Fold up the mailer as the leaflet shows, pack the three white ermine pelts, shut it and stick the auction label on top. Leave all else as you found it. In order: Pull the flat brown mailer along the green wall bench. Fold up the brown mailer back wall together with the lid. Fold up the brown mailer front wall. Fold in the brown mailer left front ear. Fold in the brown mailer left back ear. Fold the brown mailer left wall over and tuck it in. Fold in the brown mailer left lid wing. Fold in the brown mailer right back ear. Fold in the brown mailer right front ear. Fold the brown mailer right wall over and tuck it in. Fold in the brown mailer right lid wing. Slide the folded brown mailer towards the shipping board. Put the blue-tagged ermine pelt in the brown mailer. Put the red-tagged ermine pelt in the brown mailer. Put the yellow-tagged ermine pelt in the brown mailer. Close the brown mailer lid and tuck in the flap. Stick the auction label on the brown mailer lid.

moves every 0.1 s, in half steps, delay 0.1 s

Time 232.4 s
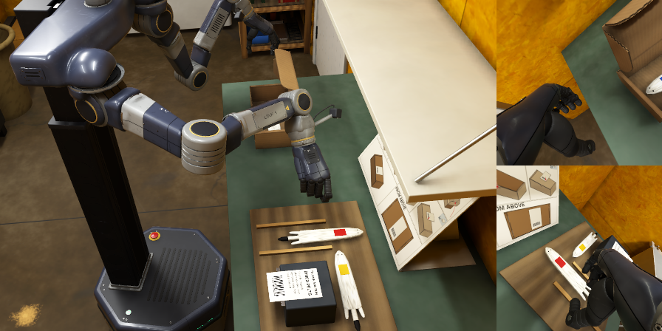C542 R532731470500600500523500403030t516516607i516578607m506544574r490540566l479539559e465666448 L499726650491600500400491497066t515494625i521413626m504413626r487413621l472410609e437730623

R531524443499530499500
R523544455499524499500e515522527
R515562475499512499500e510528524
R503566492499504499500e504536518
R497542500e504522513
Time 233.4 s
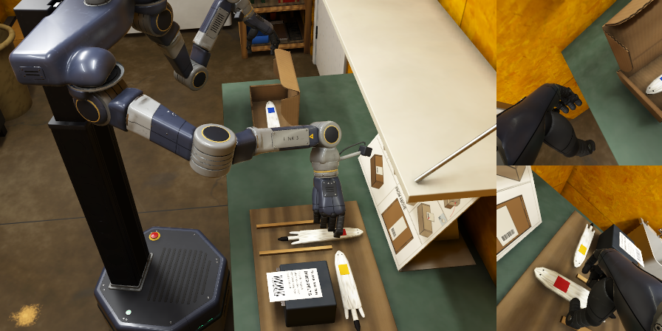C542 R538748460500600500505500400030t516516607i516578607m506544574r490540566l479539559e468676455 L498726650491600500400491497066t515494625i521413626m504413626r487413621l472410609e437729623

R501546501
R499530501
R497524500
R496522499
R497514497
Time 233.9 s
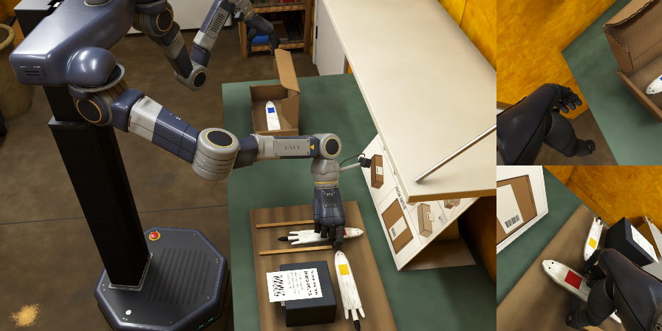C542 R539757461500600500505500400030t516516607i516578607m506544574r490540566l479539559e468681459 L498726650491600500400491497066t515494625i521413626m504413626r487413621l472410609e437729623

hold
hold
hold
Rt501503500i500496501
Rt502512500i501488501
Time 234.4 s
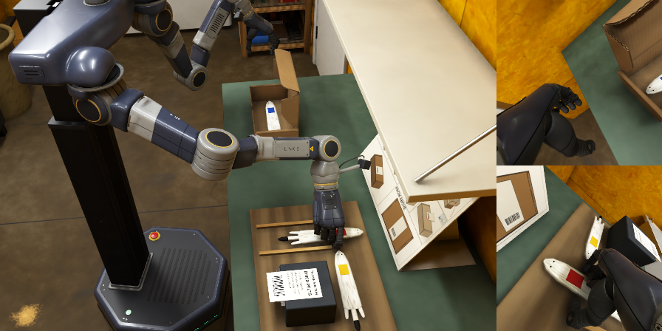C542 R539757461500600500505500400030t515516607i516578607m506544574r490540566l479539559e468681459 L498726650491600500400491497066t515494625i521413626m504413626r487413621l472410609e437729623

hold
Rt502511499i502488500
Rt500499500i500499500
Rt500498499i501498499m500500499r500500498l500500499
Rt499501499i500495498m500500497r500500497l501500497
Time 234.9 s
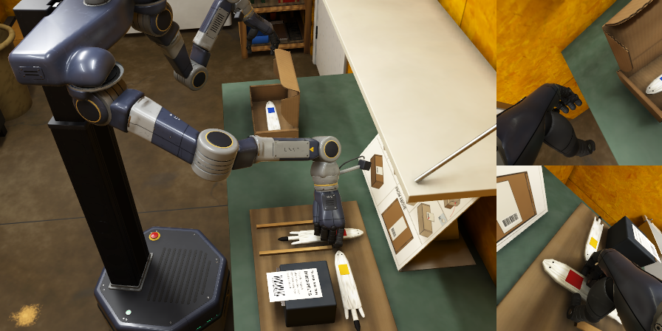C542 R539757460500600499505499400019t517523607i517570608m506544574r490540566l479539559e468681459 L498726650491600500400491497066t515494625i521413626m504413626r487413621l472410609e437729623

Rt500502499i501496499
Rt500504499i500494499m500500497r500500497
Ri501494499m500500497r500500497l500500498
hold
Rm500500497r500500497l500501498
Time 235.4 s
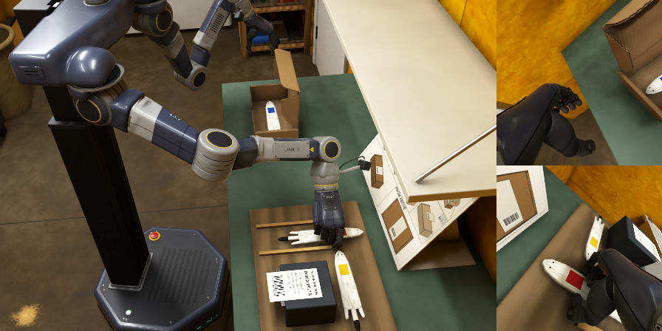C542 R539758460500600499505499400019t517523606i517570607m506544570r490540561l479539555e468681459 L498726650491600500400491497066t515494625i521413626m504413626r487413621l472410609e437729623

hold
R497504503m500500497r500500497l500501498
R497496503
R497486503t500503499m500500497r499501498l500501498
R497478500
R497472500e504478496
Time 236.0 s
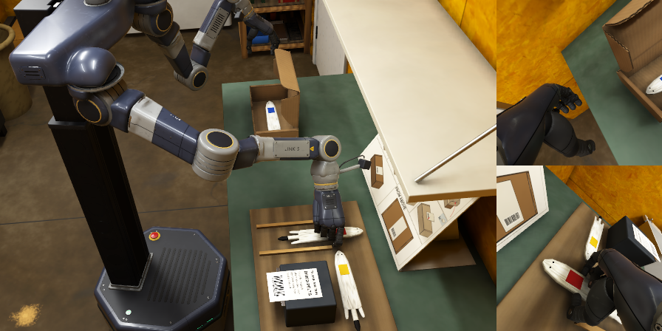C542 R539756461500600500506500400018t517523606i517570608m506544565r490541557l478541552e468680458 L499726650491600500400491497066t515494625i521413626m504413626r487413621l472410609e437729623

R497460500i501493498m500501498r500501499l500501499
R499446499
R499440499
R497438500r500502499
R496438499
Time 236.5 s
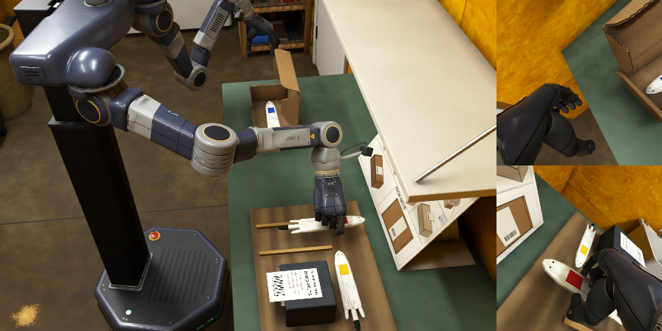C542 R539743461500600499505499400019t517523606i517569608m506545563r490542556l478542551e468672454 L499726650491600500400491497066t515494625i521413626m504413626r487413621l472410609e437729623

R497442500
R497464500
R499486499
R499498499
hold
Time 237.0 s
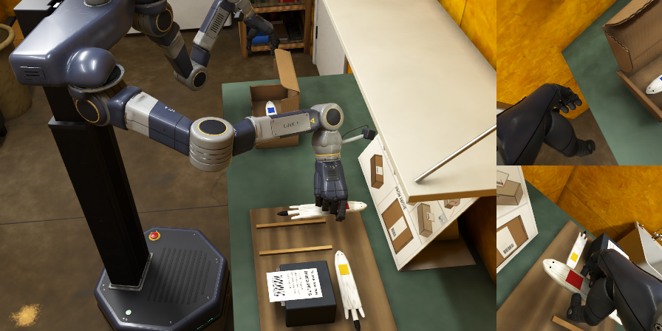C542 R539733461500600500505500400019t517523606i517569608m506545563r490543556l478542551e468669453 L499726650491600500400491497066t515494625i521413626m504413626r487413621l472410609e437729623

hold
hold
R478498527500484500500e493490487
R461498555500468500500e483488474
R455498563500464500500e485492476 Le503500500
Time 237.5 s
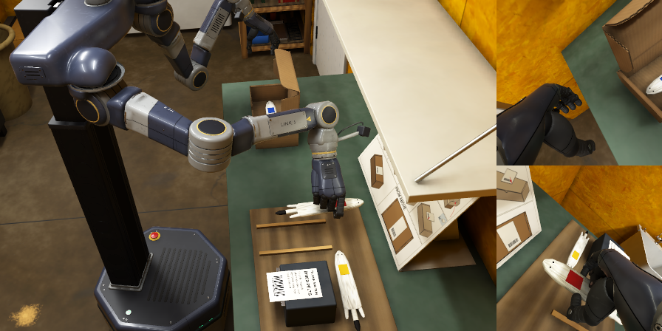C542 R534733468500600499521499402019t517523606i517569608m506545563r490543556l478542551e466667450 L499726650491600500400491497066t515494625i521413626m504413626r487413621l472410609e436729623

R457498564500464500500e488494481
R457498564501462501500e490498487
R458496563501462501500e493494490 Le501498501
R457498564501464499500e496492493
R457498564500464500500
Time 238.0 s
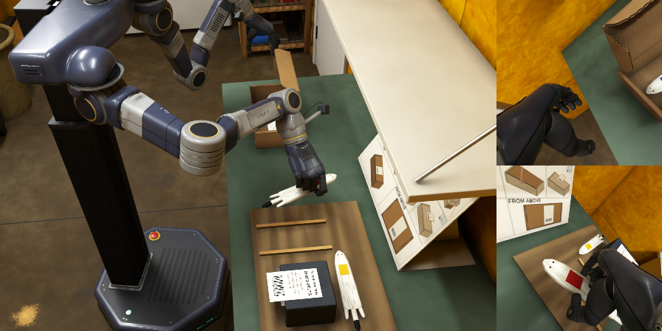C542 R523733484501600500551500414019t517523606i517569608m506545563r490543556l478542551e463666446 L498726650491600500400491497066t515494625i521413626m504413626r487413621l472410609e437730623

R457496564500464500500
R457498564501464501500
R457498564501464501500e504496504
R458498563500464500500e507492507
R458498563500464500500e510492513
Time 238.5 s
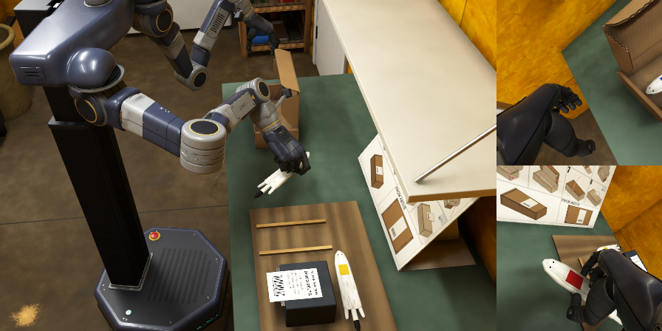C542 R512733502500600500577500436019t517523606i517569608m506545563r490543556l478542551e464664448 L499726650491600500400491497066t515494625i521413626m504413626r487413621l472410609e437730623

R457498564501462501500
R457498564500462500500
R455498563500464500500
R455498563501464501500e514496523
R458498563503464500500e514492523
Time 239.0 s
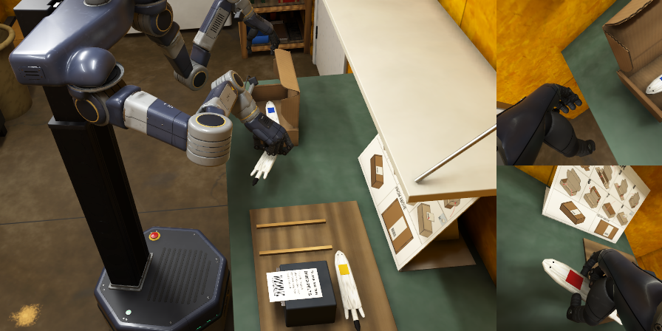C542 R500732520500600500594500467019t517523606i517569608m506545563r490543556l478542551e468664453 L499726650491600500400491497066t515494625i521413626m504413626r487413621l472410609e437729623

R458498563501464499500
R456498567500464500500
R460498580500466500500
R467498590500470500500e529502567
R480500597501478501500e528502581
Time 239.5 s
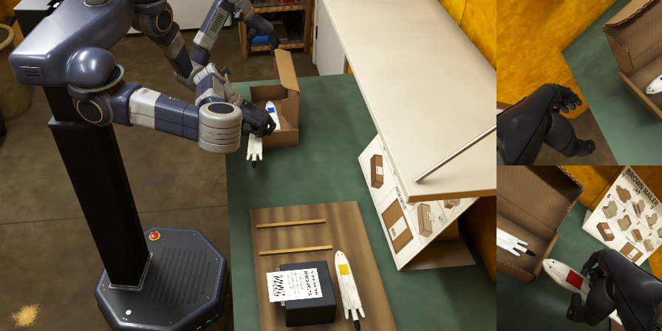C542 R490732541500600500600500499019t517523606i517569608m506545563r490543556l478542551e474664466 L499726650491600500400491497066t515494625i521413626m504413626r487413621l472410609e437729623

R493502602501488501500e524514594
R500502603e518518602
R504500602e511512603
R504502602e504510602
R508502601e497510595
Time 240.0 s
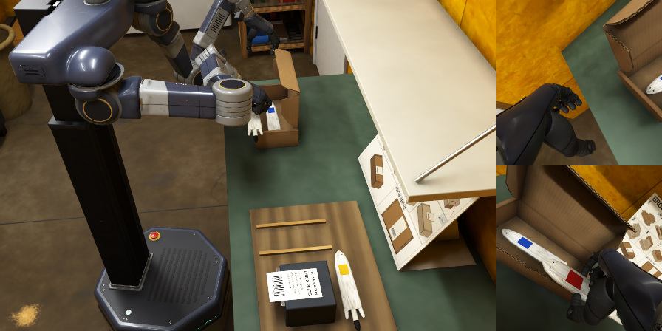C542 R490733570499600500600501504019t517523606i517569608m506545563r490543556l478542551e478667493 L499726650491600500400491497066t515494625i521413626m504413626r487413621l472410609e437729623

R525510595e490512590
R542518587e486514578
R555526577e482520573
R560526565e481516563
R538516536e487512538
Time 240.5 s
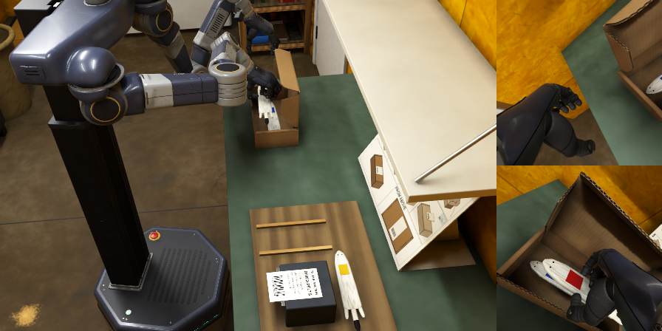C542 R502738594499600500600501504019t517523606i517569608m506545563r490543556l478542551e474671515 L499726650491600500400491497066t515494625i521413626m504413626r487413621l472410609e437729623

R513504510
hold
hold
hold
hold
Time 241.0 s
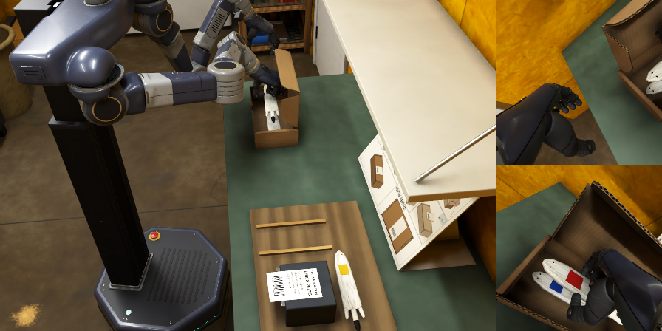C542 R503739596500600500600500505019t517523606i517569608m506545563r490543556l478542551e473672516 L499726650491600500400491497066t515494625i521413626m504413626r487413621l472410609e437729623

R500500497
hold
hold
hold
R501524499
R506550500
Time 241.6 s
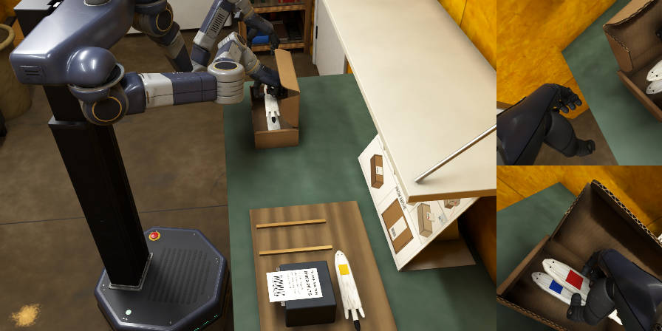C542 R504740596500600500600500505019t517523606i517569608m506545563r490543556l478542551e473673517 L499726650491600500400491497066t515494625i521413626m504413626r487413621l472410609e437729623

R503560497
R500556497e491526511
R497544500
R496530499t500502500i501495498
R497514497t500501500i500498499
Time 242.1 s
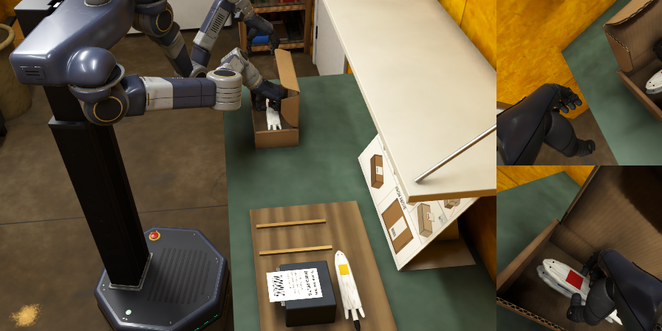C542 R505754596499600500600501505019t517523606i517569608m506545563r490543556l478542551e471680519 L499726650491600500400491497066t515494625i521413626m504413626r487413621l472410609e437729623

Rt500499500i500501500
Rt500498500i500502500
Rt500496500i500503500
Rt499495500i499504500
Rt499495500i499506500m500499505r500498504l501498503
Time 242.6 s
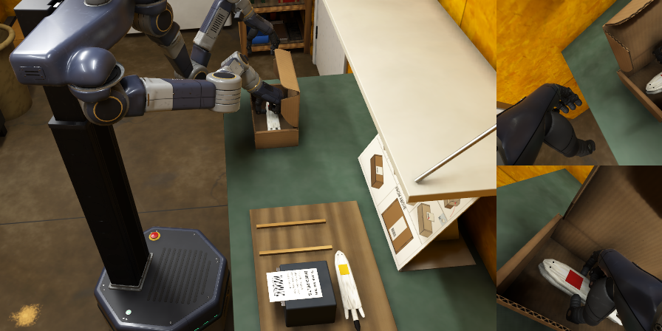C542 R505756596500600500600500505023t517520607i517572608m506545563r490543556l478542551e471680519 L499726650491600500400491497066t515494625i521413626m504413626r487413621l472410609e437729623

Rt499497500m500499506r500499503l500499503
Rm500501507r500498507l500499504
Rm500500506r500499504l500499502
Rm500500505r500500504l501497504
Rm500499504r500500502l501499504
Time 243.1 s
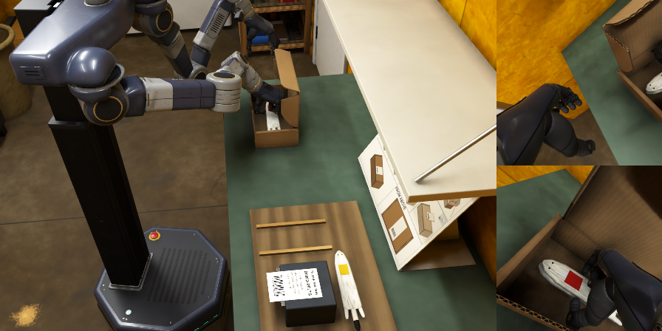C542 R505755596500600500600500505030t516516607i516577608m506544571r490541562l478540555e471680519 L499726650491600500400491497066t515494625i521413626m504413626r487413621l472410609e437729623

Rr500500502
Rr500500502l500500502
Rr500500502l500500501
R496492499r500499501
R490454498r500499501
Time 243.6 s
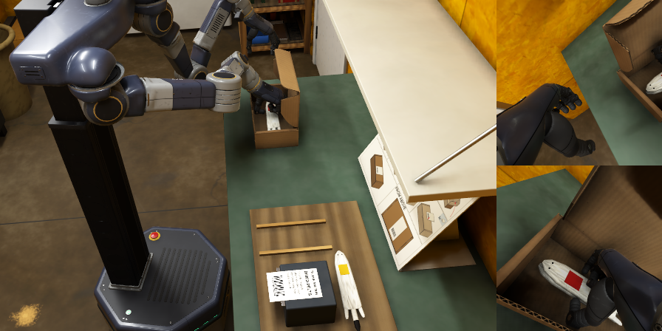C542 R505755596500600500600500505029t516516607i516578608m506543574r490541566l479539559e471680518 L499726650491600500400491497066t515494625i521413626m504413626r487413621l472410609e437729623

R485416496e514456486
R471412478e519450473
R455428460
R444450440
R438468424e517482437
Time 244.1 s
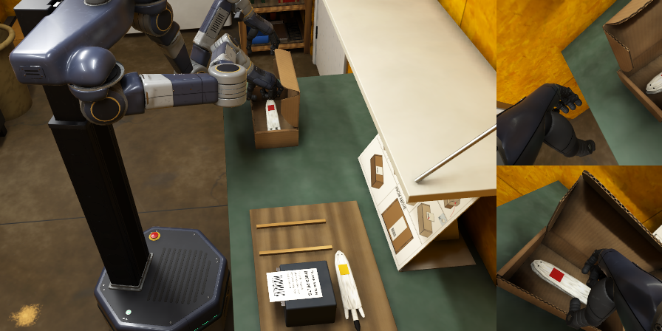C542 R496736588500600501600500505029t516516607i516578608m506543574r490540566l479539560e476670509 L498726650491600500400491497066t515494625i521413626m504413626r487413621l472410609e437729623

R448482411e514484428
R466490402e510492415
R482496395e504494404
R490500392e497490402
R496500392e489490397
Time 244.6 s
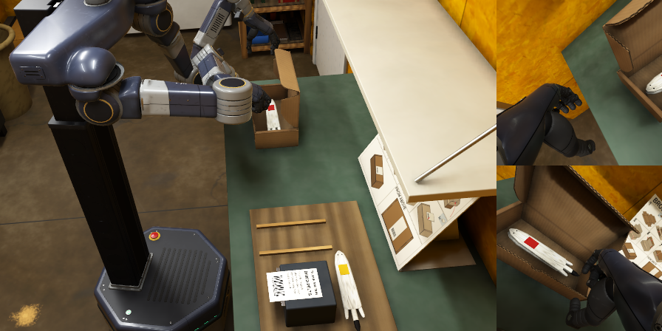C542 R488733561500600501600500504029t516516607i516578608m506543574r490540566l479539560e478667484 L499726650491600500400491497066t515494625i521413626m504413626r487413621l472410609e437729623

R502500393e481486394
R513500396e471486392
R527500399e462484398
R543496403e456480400
R548496406499498501500e449476410
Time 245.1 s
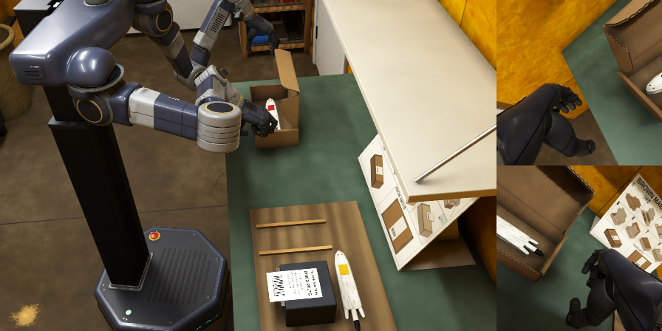C542 R494733533500600501600500505029t516516607i516578608m506543574r490540566l479539560e469662455 L499726650491600500400491497066t515494625i521413626m504413626r487413621l472410609e437729623

R552498408e446478418
R552498408e445480428
R551496409501500501500e446482441
R551496409e447486448
R552496408e453486460
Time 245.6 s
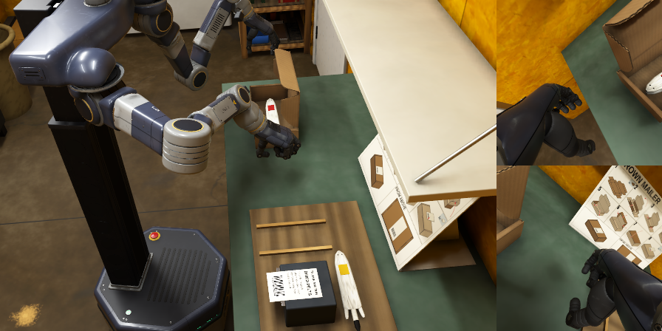C542 R510732506498600500600502506029t516516607i516578608m506543574r490540566l479539560e454657436 L498726650491600500400491497066t515494625i521413626m504413626r487413621l472410609e437730623

R552496408499500501500e460484467
R551496409e465488473
R551496409e472494480
R551498409501500501500e478498485
R551496409e485502490
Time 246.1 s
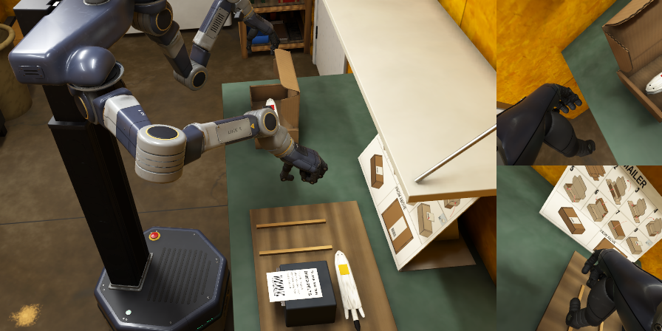C542 R524732483496600500600504506029t516516607i516578608m506543574r490540566l479539560e445654429 L498726650491600500400491497066t515494625i521413626m504413626r487413621l472410609e436729623

R551494409e490510493
R550496410500498500500e496516496
R547502407499498501500
R543508406
R531518411
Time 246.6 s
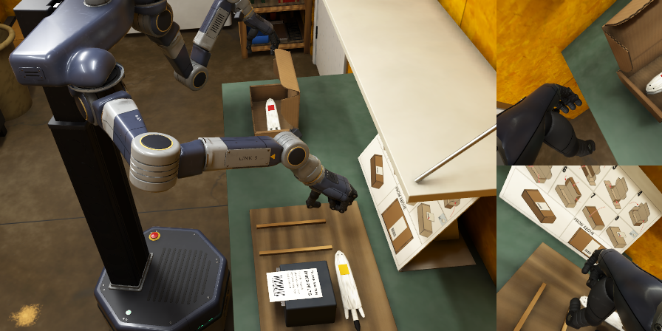C542 R538732457495600500600505506029t516516607i516578608m506543574r490540566l479539560e443660427 L499726650491600500400491497066t515494625i521413626m504413626r487413621l472410609e437729623

R520526417e500538500
R510532421e497538500
R506536422e496542501
R501540424e501544504
R501538429e506540509
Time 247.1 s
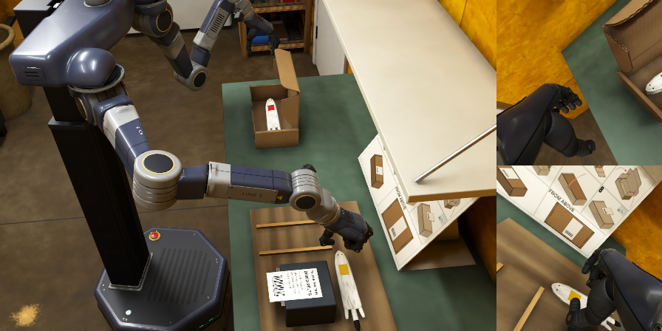C542 R541742435495600500600505506029t516516607i516578608m506543574r490540566l479539560e442671427 L498726650491600500400491497066t515494625i521413626m504413626r487413621l472410609e437730623

R499524456
hold
Rt497500500
R497502494
R496504496500500500500t496500500
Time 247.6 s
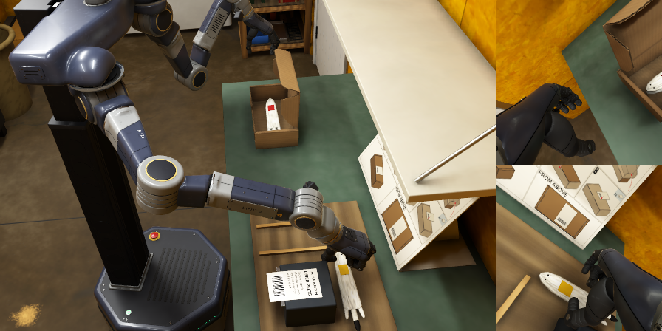C542 R542744430495600500600505506030t518515607i516578608m506543574r490540566l479539560e443674428 L498726650491600500400491497066t515494625i521413626m504413626r487413621l472410609e437729623

R497510503
R497520508t496501500
R498534507t496501500
R497544503
R497540500
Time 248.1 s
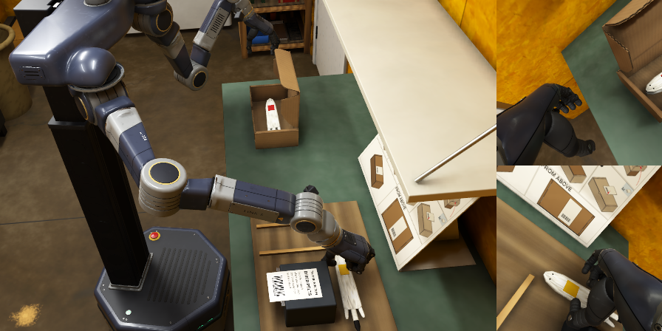C542 R542752431494600500600506506029t514516607i516578608m506543574r490540566l479539560e444678430 L499726650491600500400491497066t515494625i521413626m504413626r487413621l472410609e437729623

R497530500
R497524500499502499500
R496524499t500499500
R497514500
R494508500t501499499i500501501
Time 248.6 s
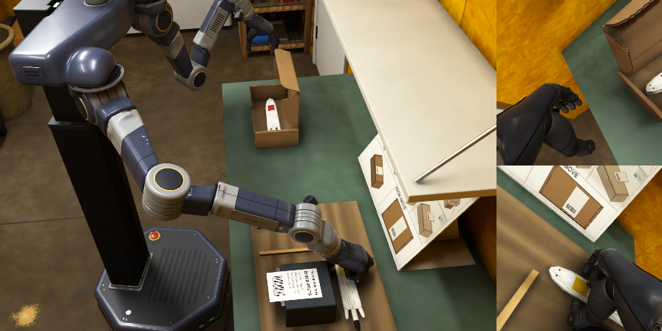C542 R542757431495600499600505505030t514516607i516577606m506543574r490540566l479539560e444682431 L498726650492600500400492497066t515494625i521413626m504413626r487413621l472410609e437729623

R494508500501498501500i499502501
hold
Ri499502502
Rt501503499i500497502
Rt502512500i501489502
Rt502512500
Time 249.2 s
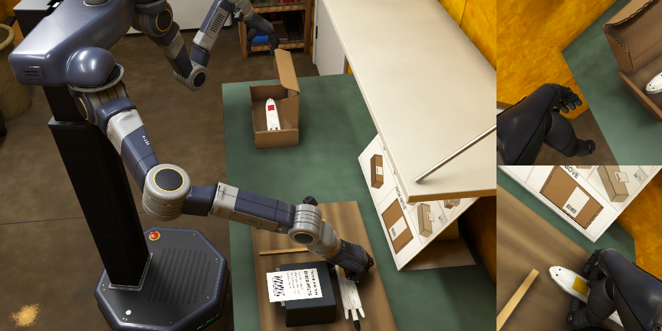C542 R542758431496600500600504505028t516517606i516576606m506543574r490540566l479539560e444682431 L498726650491600500400491497066t515494625i521413626m504413626r487413621l472410609e437729623

Rt501510500i501489501
Rt500499500i500501501
Rt499498498i500498499m500500499r500500499l500500499
Rt500501498i501496499m500500497r500500497l501500497
hold
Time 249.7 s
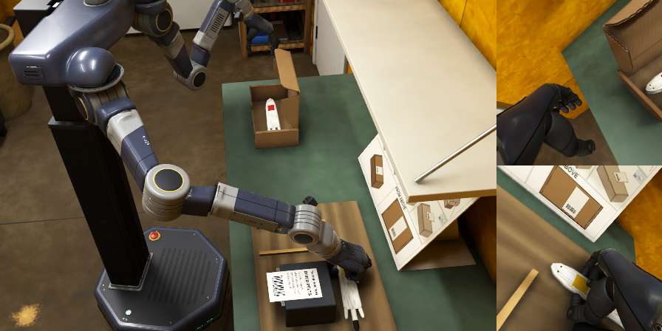C542 R542758431496600500600504505020t516522606i517570606m506543574r490540566l479539559e444682431 L498726650491600500400491497066t515494625i521413626m504413626r487413621l472410609e437729623

Rt501505499i501495500m500500497r500500497
Ri500494500m500500497r500500497l501500497
Rm500500497
Rt500504499m500500497r500500497
Ri501494499m500500497r500500497l500500498
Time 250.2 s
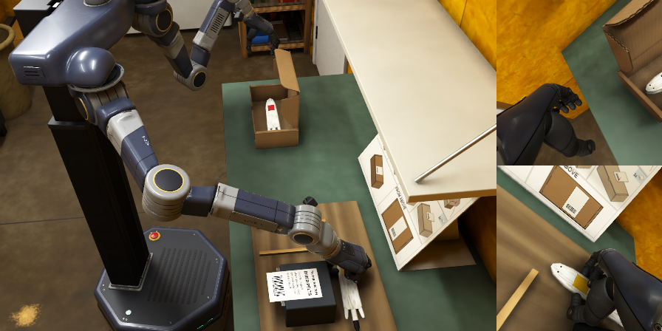C542 R542758431496600500600504505018t517523606i517569607m506544569r491540561l480539555e444682431 L498726650491600500400491497066t515494625i521413626m504413626r487413621l472410609e437729623

R494504503
R494496503m500500497r500501497l500501498e504490499
R496488501
R499478501
R499470501m500501498r499501499l500501499
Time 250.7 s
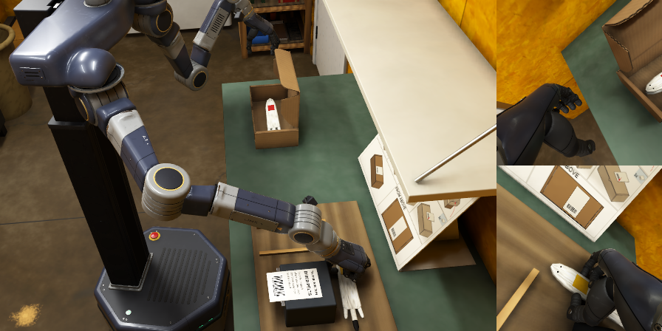C542 R542756431495600500600505506018t517524607i517569607m506544565r491541557l479540552e444680431 L499726650491600500400491497066t515494625i521413626m504413626r487413621l472410609e437730623

R497458503
R499444504
R500438506r500502499l500501499
R500438506e496462493
R499438504e500460494
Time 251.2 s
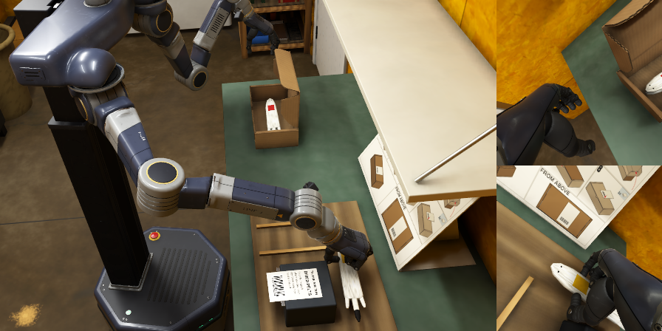C542 R542743432495600500600505506018t517524607i517569607m506545563r490542556l478542551e442672428 L498725650491600500400491497066t515494625i521413626m504413626r487413621l472410609e437730623

R500442503e500466497
R500462503
hold
hold
hold
